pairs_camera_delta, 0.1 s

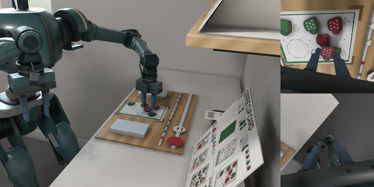R -292 56 780, -4 92 40, -78 22 -59, 45. L 36 56 1245, -2 92 39, 86 22 -47, 34. Base. Camera 588, 3 -92 -39

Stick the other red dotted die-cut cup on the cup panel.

R: position x=+0 y=+0 z=+0 | L: position x=-29 y=+12 z=-2 rotation rx=+0.1 ry=+2.6 rz=+1.6 grip=-5 | base forward=+0 left=+0 turn_left=+0.0
